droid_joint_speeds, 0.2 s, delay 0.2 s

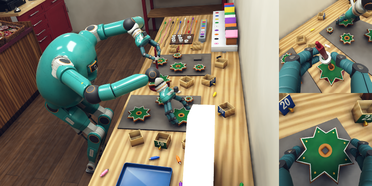R joints 95 62 -45 69 -135 76 -43, 766 -399 37, 58 -30 -76, -39 -92 7, 111, tips 0 -65 145, 12 64 147, -12 64 147. L joints 122 39 -57 98 -121 79 -53, 601 -100 198, 65 -41 -64, -66 -71 -22, 21, tips 0 20 146, 12 -16 146, -12 -20 147. Torso joints 349. Base. Camera 920 -1399 866, -27 79 -56, 96 23 -14

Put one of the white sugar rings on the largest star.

[0.00, 0.00, 0.00, 0.00, 0.00, 0.00, 0.00, 0.12, 0.000, 0.000, 0.000, 0.000, 0.000, 0.000, 0.000, 0.000, 0.000, -0.27, -0.03, -0.17, 0.16, -0.35, -0.12, 0.21, 0.85, 0.000, 0.000, 0.000, 0.000, 0.000, 0.000, 0.000, 0.000, 0.000, 0.000, 0.000, 0.000, 0.00]
